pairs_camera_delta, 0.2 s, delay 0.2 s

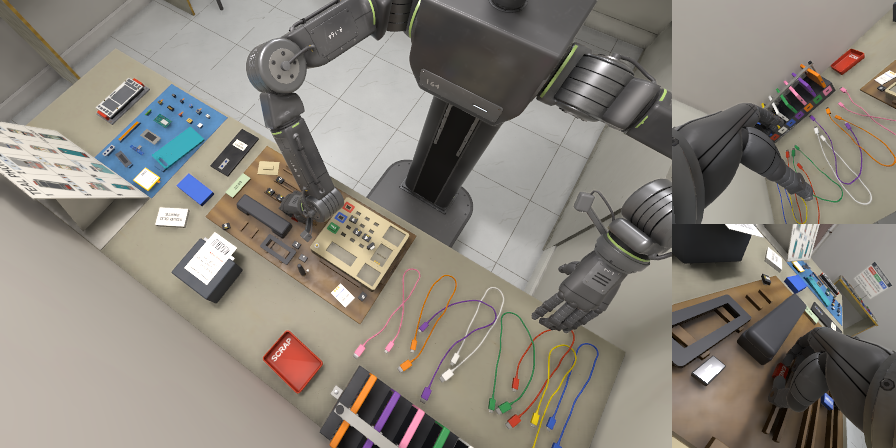R -112 -17 976, 3 36 93, -87 -45 20, 9, tips 14 23 90, 15 53 92, 5 37 62, -8 34 55, -18 33 50. L 365 116 596, 3 36 93, 58 -77 27, 81, tips 13 10 103, 18 -89 104, 3 -90 105, -11 -90 102, -24 -88 86. Base. Camera 1738, -3 -36 -93

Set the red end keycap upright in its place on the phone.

R: position x=-1 y=-1 z=-4 grip=-9 thumb thumb_x=+0 thumb_y=+3 thumb_z=-1 index index_x=+1 index_y=-5 index_z=-2 middle middle_x=+1 middle_y=+0 middle_z=-5 ring ring_x=+0 ring_y=+0 ring_z=-3 little little_x=+1 little_y=+1 little_z=-3 | L: position x=+0 y=+0 z=+0 | base forward=+0 left=+0 turn_left=+0.0
